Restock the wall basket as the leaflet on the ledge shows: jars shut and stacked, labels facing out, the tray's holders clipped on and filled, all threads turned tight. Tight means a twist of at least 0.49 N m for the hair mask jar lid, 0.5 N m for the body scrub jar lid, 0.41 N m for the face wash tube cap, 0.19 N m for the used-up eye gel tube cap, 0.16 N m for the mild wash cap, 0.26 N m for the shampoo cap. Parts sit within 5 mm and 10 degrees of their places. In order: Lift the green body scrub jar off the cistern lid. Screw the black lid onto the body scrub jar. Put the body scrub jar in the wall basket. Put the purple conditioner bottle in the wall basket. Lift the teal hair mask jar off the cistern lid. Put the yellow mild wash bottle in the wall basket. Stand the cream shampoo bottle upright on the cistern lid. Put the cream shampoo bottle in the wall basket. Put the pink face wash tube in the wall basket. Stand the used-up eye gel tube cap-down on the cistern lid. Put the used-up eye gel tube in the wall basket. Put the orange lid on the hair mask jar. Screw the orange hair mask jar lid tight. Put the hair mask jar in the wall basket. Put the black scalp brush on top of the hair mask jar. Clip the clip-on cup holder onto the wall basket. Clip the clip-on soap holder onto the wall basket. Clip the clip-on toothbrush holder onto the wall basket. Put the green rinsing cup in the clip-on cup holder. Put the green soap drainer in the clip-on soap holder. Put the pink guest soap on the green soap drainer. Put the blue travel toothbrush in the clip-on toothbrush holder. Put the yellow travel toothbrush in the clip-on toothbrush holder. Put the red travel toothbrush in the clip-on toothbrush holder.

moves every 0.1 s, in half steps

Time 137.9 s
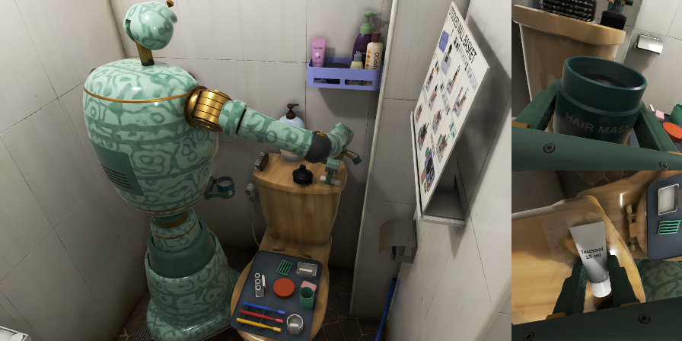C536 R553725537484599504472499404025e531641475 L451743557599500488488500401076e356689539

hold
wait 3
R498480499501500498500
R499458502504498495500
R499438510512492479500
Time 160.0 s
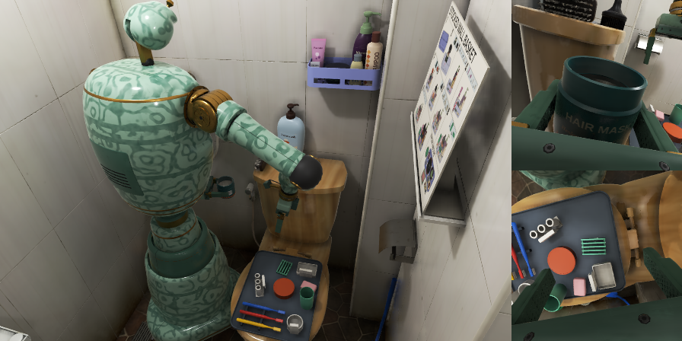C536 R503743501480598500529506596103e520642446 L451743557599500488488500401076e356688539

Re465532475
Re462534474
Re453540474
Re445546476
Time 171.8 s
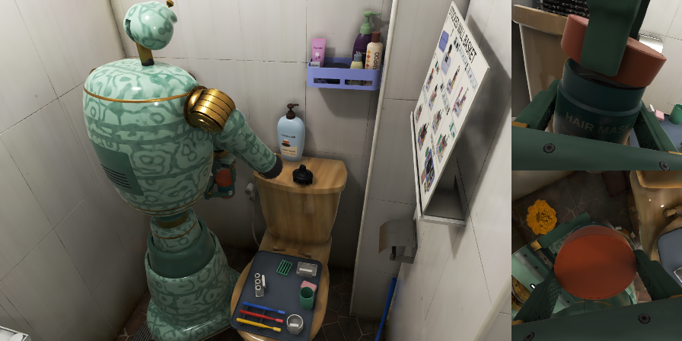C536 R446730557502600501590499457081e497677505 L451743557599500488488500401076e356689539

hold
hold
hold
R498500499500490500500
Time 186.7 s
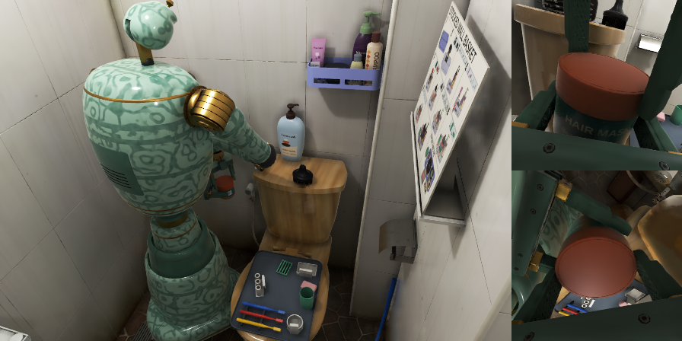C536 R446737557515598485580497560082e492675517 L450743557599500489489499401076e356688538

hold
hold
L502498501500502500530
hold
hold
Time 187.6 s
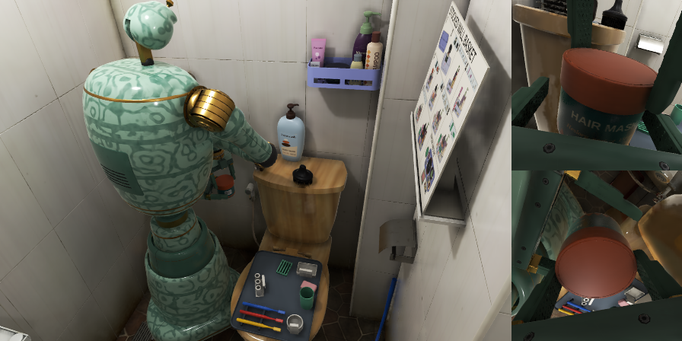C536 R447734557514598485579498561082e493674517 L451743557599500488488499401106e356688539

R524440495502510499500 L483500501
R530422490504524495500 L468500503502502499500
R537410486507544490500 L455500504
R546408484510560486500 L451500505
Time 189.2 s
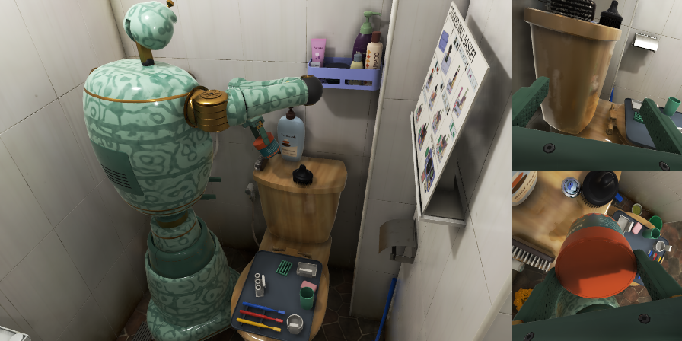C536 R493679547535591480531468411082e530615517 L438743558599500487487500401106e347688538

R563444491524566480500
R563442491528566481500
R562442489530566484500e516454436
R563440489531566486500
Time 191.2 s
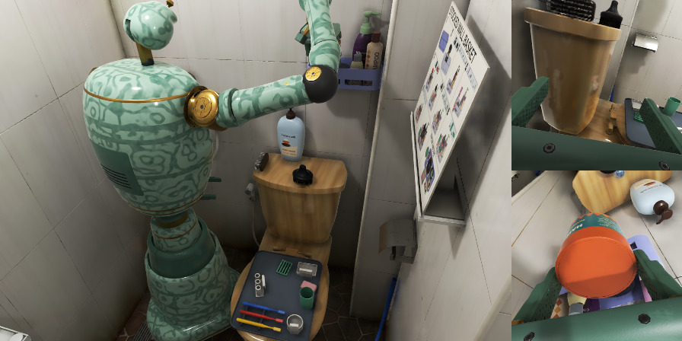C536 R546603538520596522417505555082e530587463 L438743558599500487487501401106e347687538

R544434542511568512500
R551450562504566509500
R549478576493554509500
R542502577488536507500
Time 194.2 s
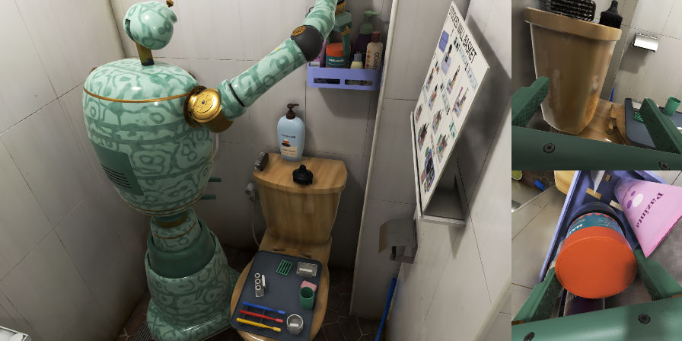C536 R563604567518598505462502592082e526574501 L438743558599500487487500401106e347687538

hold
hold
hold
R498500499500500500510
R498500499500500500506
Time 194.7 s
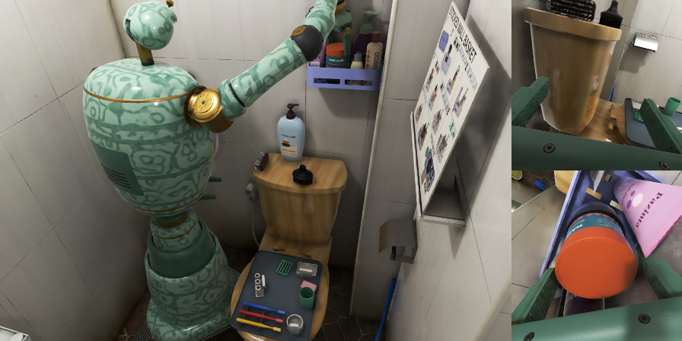C536 R563604567518598505462503592091e526574501 L438743558599500487487500401106e347687538

hold
R497486497
R491468495
R483448493502496499500
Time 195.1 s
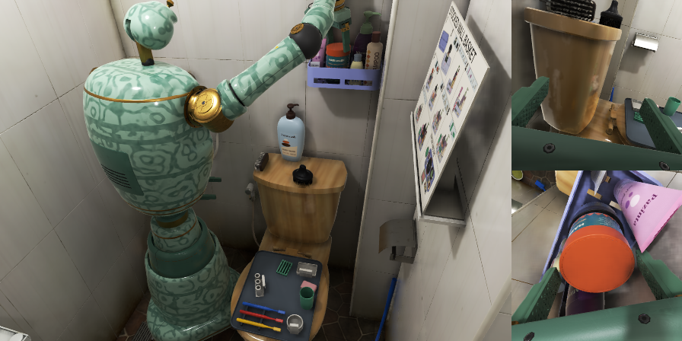C536 R562601566518598505462503592088e525572501 L438743558599500487487500401106e347687538

R479432492504492493500
R477444479507476483500
R475474466508454471463
R473512450504440470500
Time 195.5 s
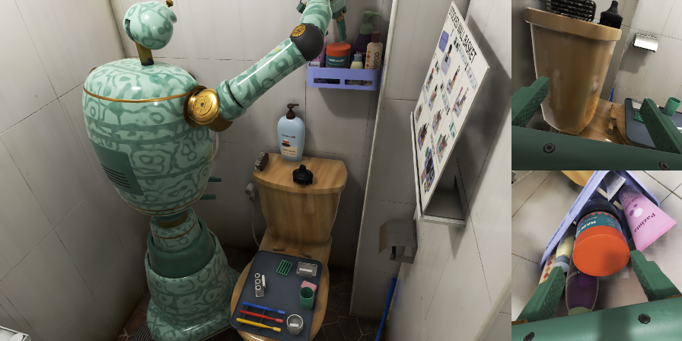C536 R556591561530594516441505580061e526570491 L438743558599500487487500401106e347687538

R470540444497432474500
R469564447487430480500
R468578451482430484500
R471586456478430490500
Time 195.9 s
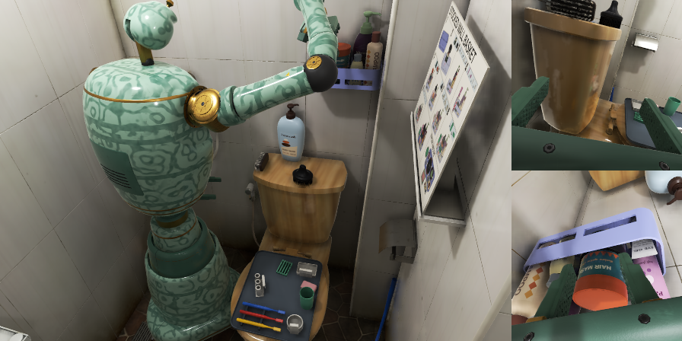C536 R551602551534591524414520546051e532584473 L438743558599500487487500401106e347687538

R476592460477428493500
R480598467475428493500
R483600472475430493500
R487600480476430495500
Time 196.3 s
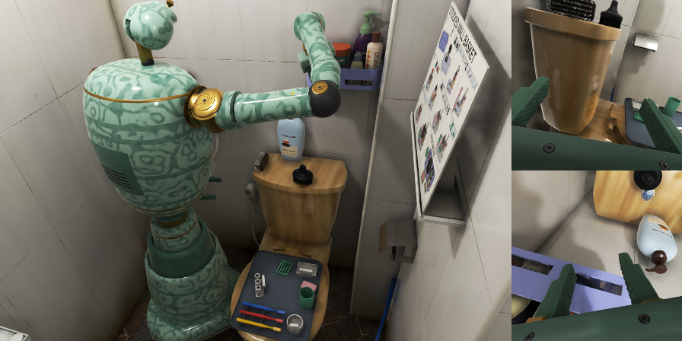C536 R546625543525594523405529486051e533597463 L438743558599500487487500401106e347687538

R490600483478430498500
R494602486478430496500
R495604488481428494500
R496604493483426495500
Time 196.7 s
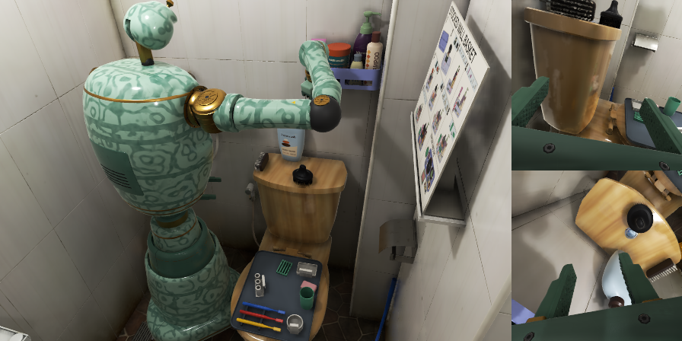C536 R545645541517597520423526441051e533605459 L438743558599500487487500401106e347687538

R497602495485428494500
R495602496486428490500
R493598496489428488500
R488594497492426485500
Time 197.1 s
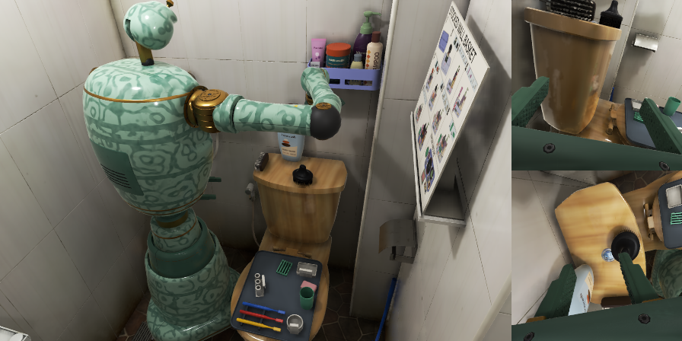C536 R543669540512598517473520406051e533610458 L438743558599500487487500401106e347687538

R486588498495428482500
R478582496496428478500
R470574496497430474500
R462564493498432470500e498508493
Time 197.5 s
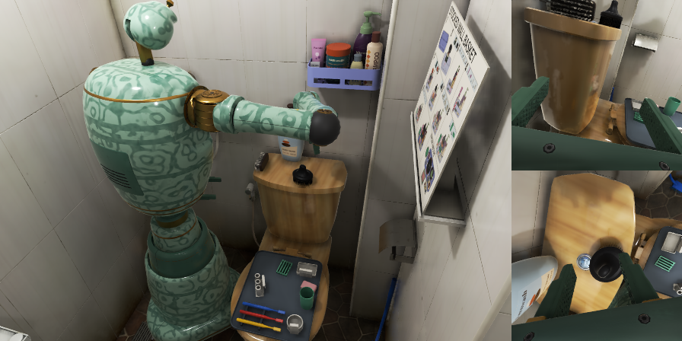C536 R539685539517596521521517404051e532614457 L438743558599500487487500401106e347687538

R457556492501434467500
R451546490502438463500
R445538488502442463500
R450524492503456470500
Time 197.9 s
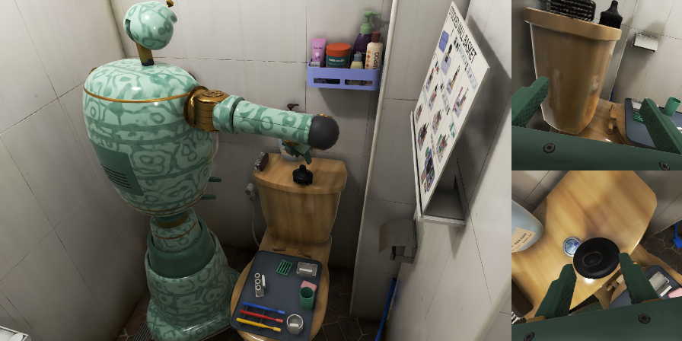C536 R527696537529589534568505427051e531617455 L438743558599500487487500401106e347687538

R466514494502472478500
R482506497501484488500
hold
hold
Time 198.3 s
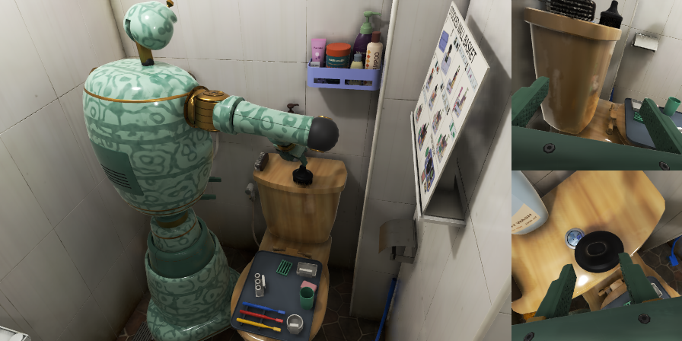C536 R524697536533587538576500434051e531618455 L438743558599500487487500401106e347687538

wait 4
R500500500
hold
hold
R503512505501500498500
R507526510
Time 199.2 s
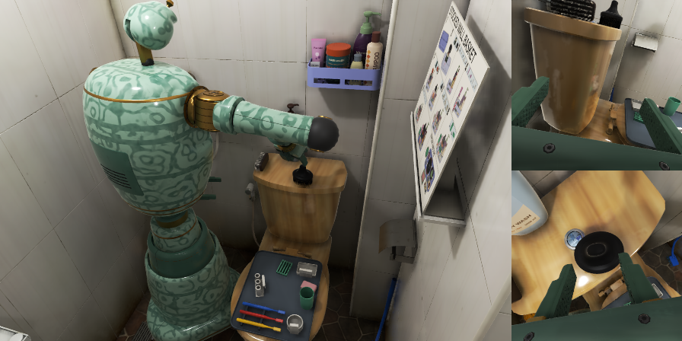C536 R524699537533586538575500434051e532619456 L438743558599500487487501401106e347687538

R511536513501498498500
R511538513
R513536514
R513532514
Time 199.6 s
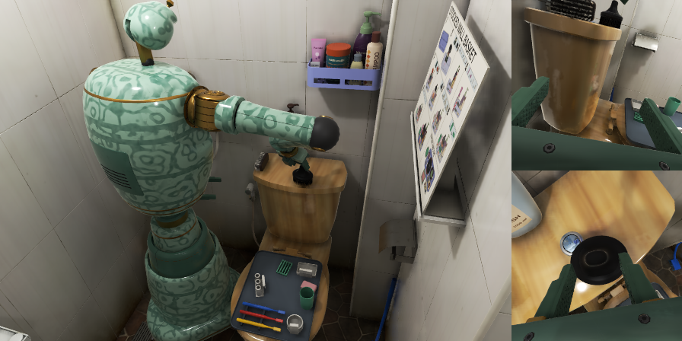C536 R527707540533586538576499435051e533622461 L438743558599500487487500401106e347687538

R509526511
R506520508
R505510504
R501502502
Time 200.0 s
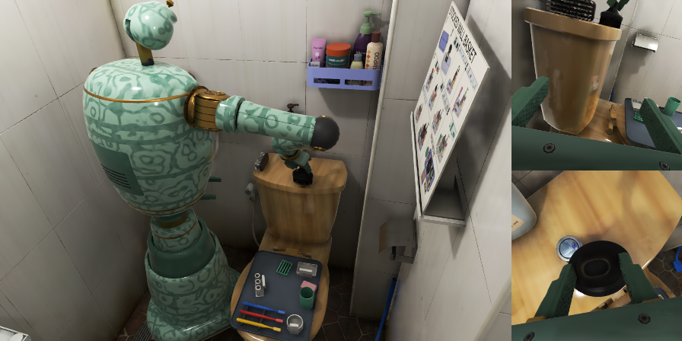C536 R528711542533586538576499435051e534624465 L438743558599500487487500401106e347687538

hold
R498498499500500500460
R500498500500500500460
R500500500500500500466
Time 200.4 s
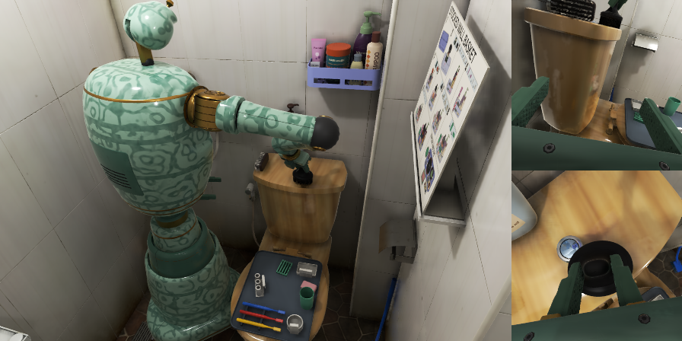C536 R528711542533586538576500435032e534623465 L438743558599500487487500401106e347687538

hold
hold
hold
R500482500
R502460501498498499500
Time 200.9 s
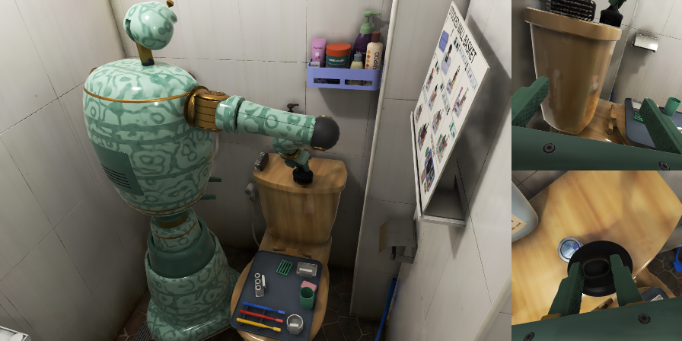C536 R529709542533586538576499435031e534623464 L438743558599500487487500401106e347688538

R512430508498494499500
R523408515498490499500
R532394518496488499500
R539390515497486497500
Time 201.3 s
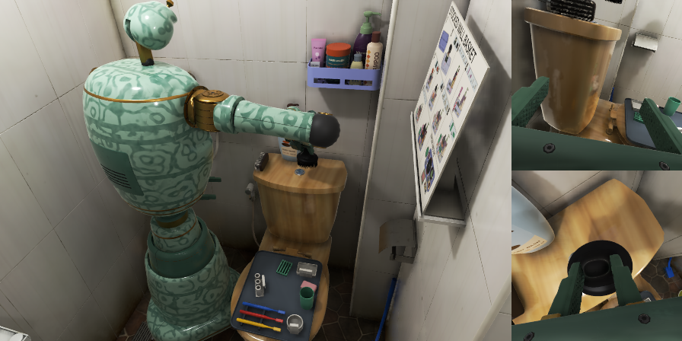C536 R533692544531587539580498440031e532617458 L438743558599500487487500401106e347687538

R538388511499486498500
R534384506500488500500
R529382500500490500500
R524384496500492500500
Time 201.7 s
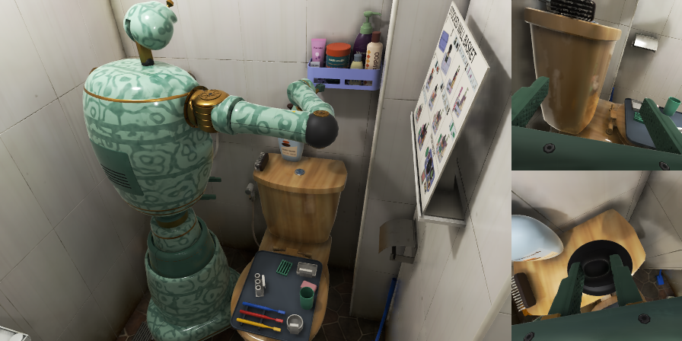C536 R541664546528587541586497449031e530612451 L438743558599500487487500401106e347687538

R516382494500494500500
R513382491502496501500
R509380490502496501500
R507380491
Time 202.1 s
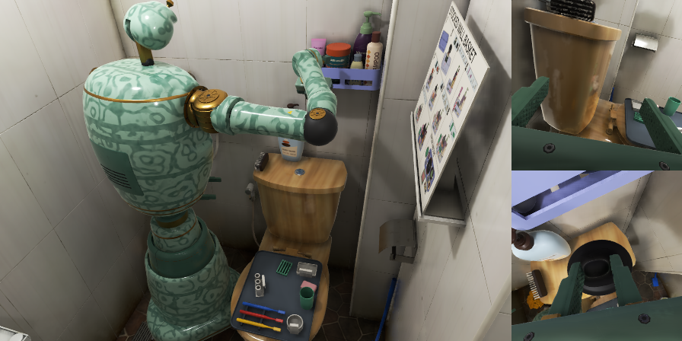C536 R544639544526586543588498452031e529609449 L438743558599500487487501401106e347687538

R504380493500498500500
R504382493499496502500e508468523 Le499500502
R504380495501496502500
R505378497502496501500
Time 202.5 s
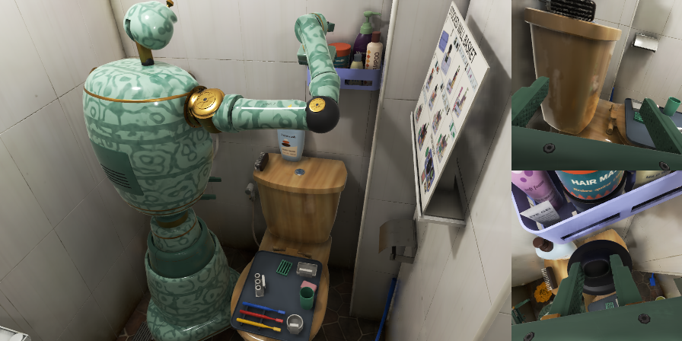C536 R544614542524586544589499455031e530603454 L438743558599500487487501401106e347687538

R505382504499496502500
R509382511501494502500
R514384523502492501500
R523392536502492501500e498428566
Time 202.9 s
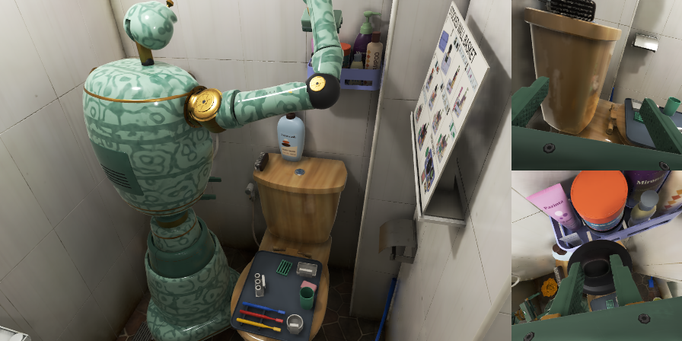C536 R546592544520587546591500459031e532592465 L438743558599500487487501401106e347687538

R538412557500488500500
R549436575501486498500
R555470583501488496500
R554496578501492496500
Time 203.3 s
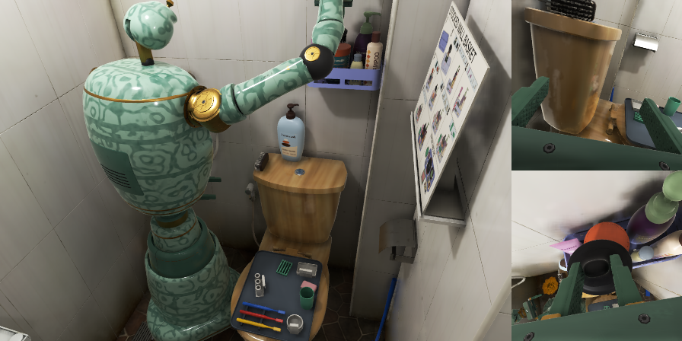C536 R556578559515587547595501469031e531580483 L438743558599500487487500401106e347687538

R540508557503496497500
R525508536503498497500
R512506516
hold
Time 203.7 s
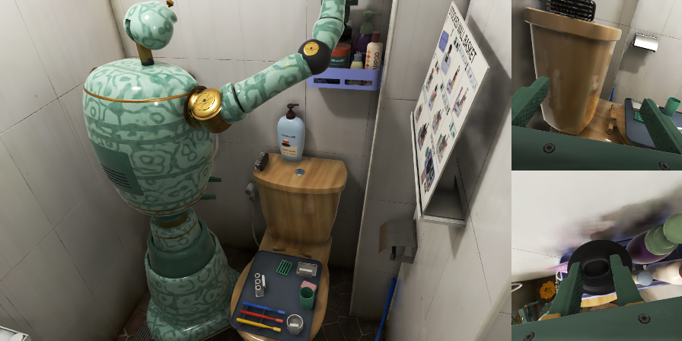C536 R562579568515586549596500471031e531580492 L438743558599500487487500401106e347687538

hold
hold
R500508500496500501500
R500516500491498502500
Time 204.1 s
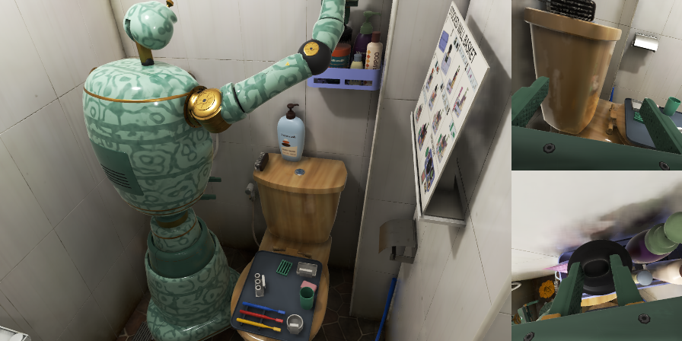C536 R562580568515587547596499471031e531580492 L438743558599500487487500401106e347687538

R500520500
R501520498
R499518496500500500500
R499514498
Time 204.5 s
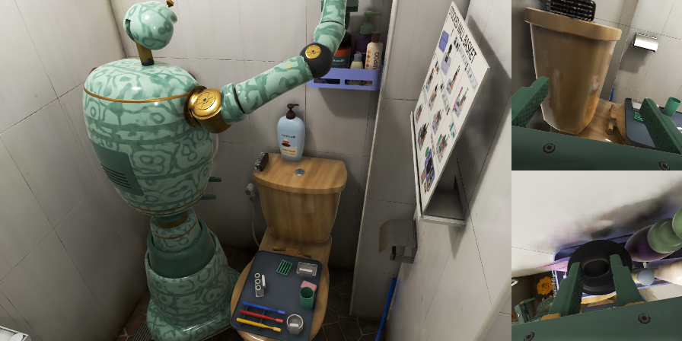C536 R562585567514588545596499472031e532582491 L438743558599500487487501401106e347687538

hold
hold
R500502500498500499510
R500502500498500499509
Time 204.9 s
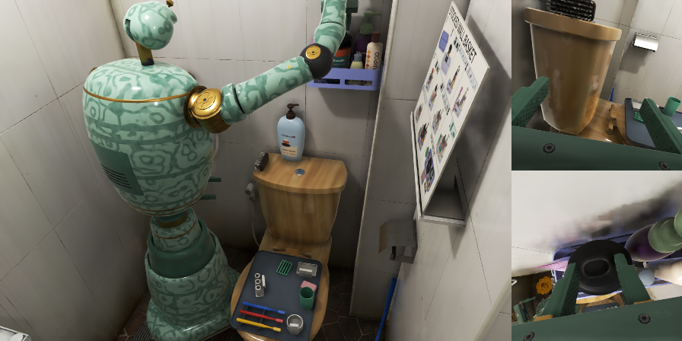C536 R562585567514588545596499472041e532583491 L438743558599500487487500401106e347687538

hold
hold
R499496498
R496482491
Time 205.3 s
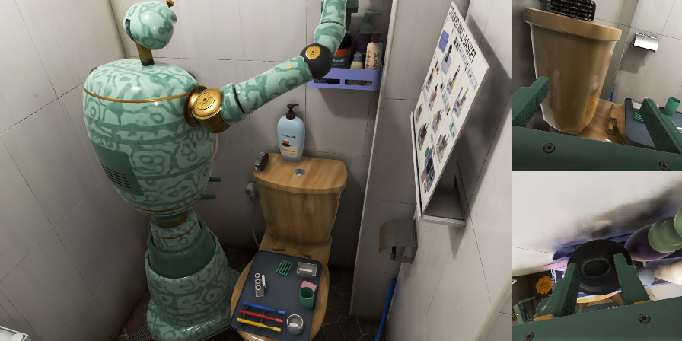C536 R562585567514588545596499472040e532583491 L438743558599500487487500401106e347687538

R493466481
R488448469502498499500
R484448460501496496500
R475500449496490493500
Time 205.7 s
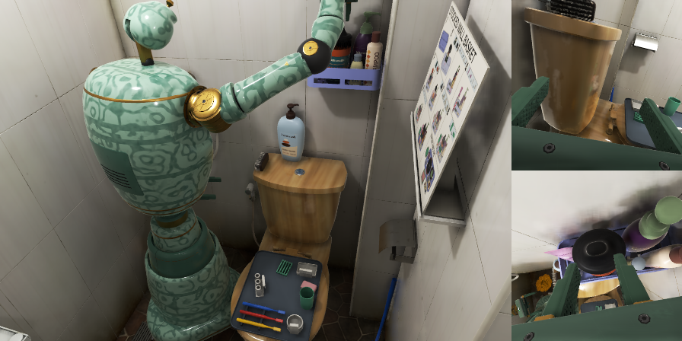C536 R559576560515588545597497474040e530579489 L438743558599500487487500401106e347687538

R469562443490482491500
R469600441483480493500
R472608444480482496486e509554426
R471610448478484498500
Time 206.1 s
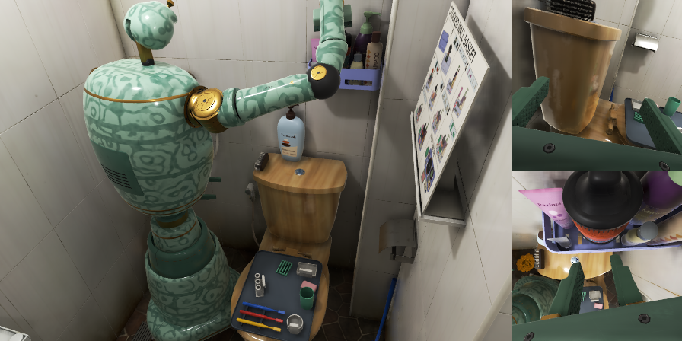C536 R553596548515592537599489488026e533589473 L438743558599500487487500401106e347687538

R471612448477484500500
R474612447477484500500
R474614447475486499500
R471612448475488501500
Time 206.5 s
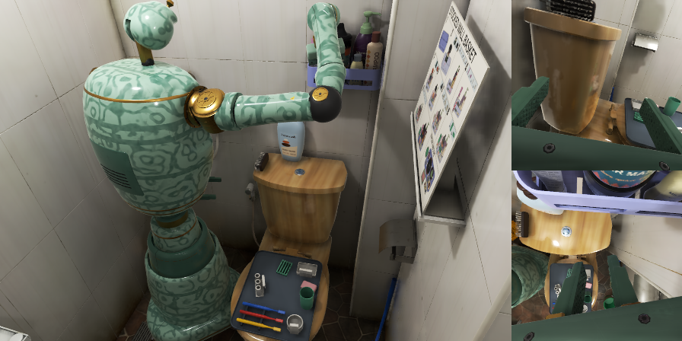C536 R547620537513597523599487500026e533600461 L438743558599500487487500401106e347687538

R471610448474488503500
R473610449474488503500
R473610450475488501500
R470608452476488504500
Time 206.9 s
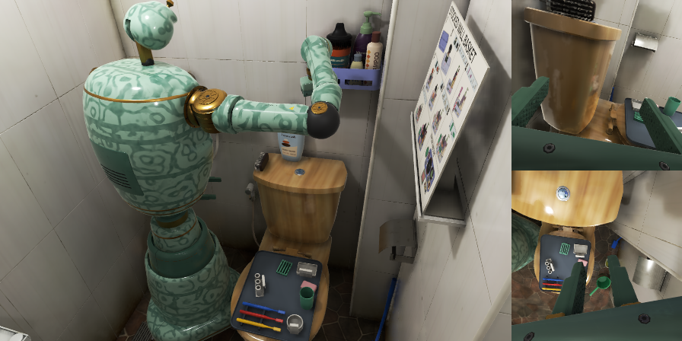C536 R541644526511599506599489512026e531607453 L438743558599500487487500401106e347687538

R470608452478490504500
R469608449478490504500
R469606449478488504500
R466604451478488504500
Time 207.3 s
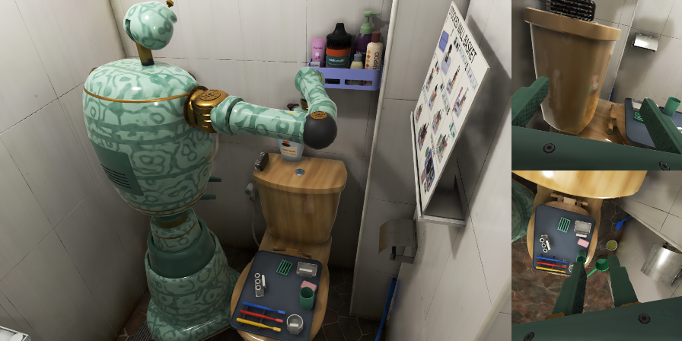C536 R535667515508599490598495521026e528611448 L438743558599500487487501401106e347687538

R466604451478488504500
R467604449480488503500
R465604448482488503500
R464600446484488504500
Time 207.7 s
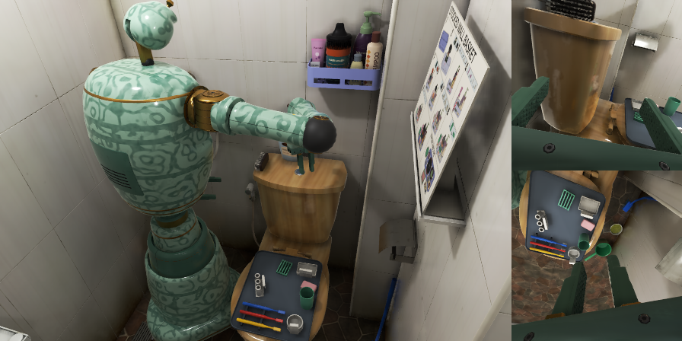C536 R528687505507597477596500529026e528614448 L438743558599500487487500401106e347687538

R464598444484488504500
R465596442485486502500
R465596440485486502500
R469588443487488501500e510520524
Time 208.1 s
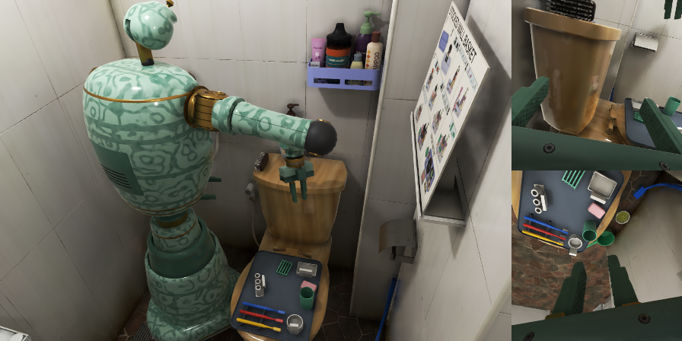C536 R521709493507594467592506538026e529618451 L438743558599500487487500401106e347687538

R473576449490490499500e510516524
R482552461494492500500
R487532473496494501500
R493514488
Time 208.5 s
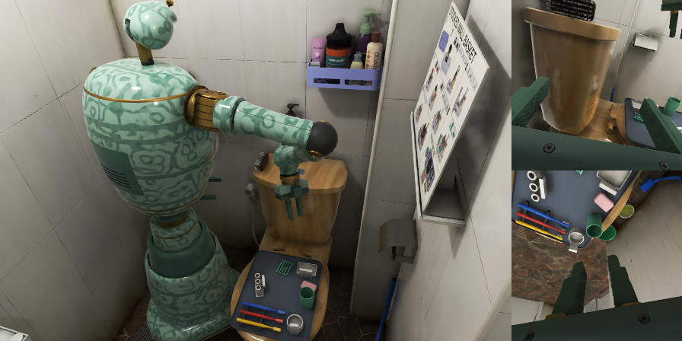C536 R516722484509592461590509544026e531622455 L438743558599500487487500401106e347687538

hold
hold
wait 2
Re496506493
hold
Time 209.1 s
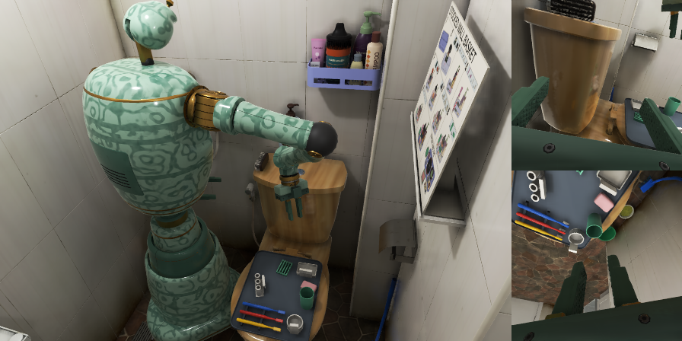C536 R516722484509592462590509544026e530622454 L438743558599500487487500401106e347687538

R501500498e495508490
Re495506488
hold
hold
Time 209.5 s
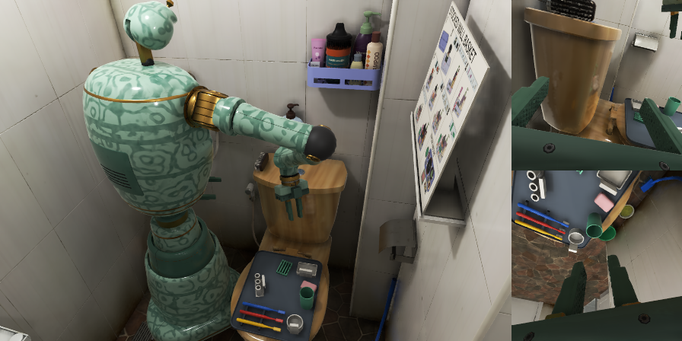C536 R516722484509592462590509544026e530624453 L438743558599500487487500401106e347688538

hold
R496514491501498498500
R494532477499496498500
R491558458499490496500
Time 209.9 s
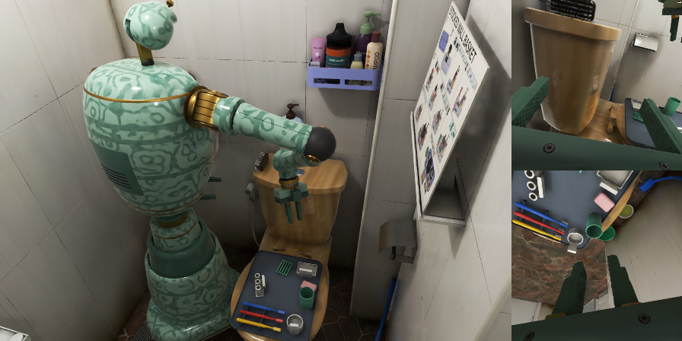C536 R516725482511592462589508545026e530625453 L438743558599500487487500401106e347687538

R487576442501486496500
R488586432503484497500
R489588430505484497500
R489588430506482500500
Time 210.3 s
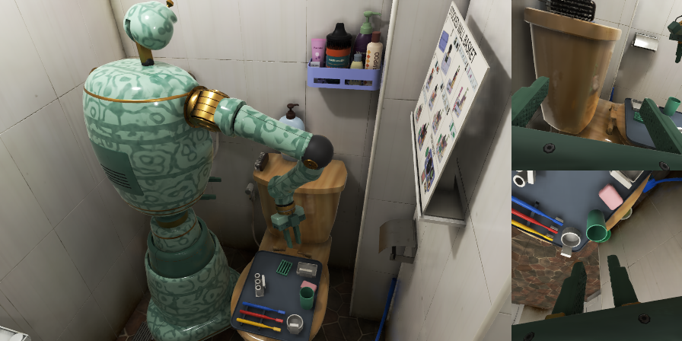C536 R513741470516592464585506553026e528633455 L438743558599500487487500401106e347687538

R488588432505482504500
R488590432505482506500
R490590433505482506500
R491588429503482505500
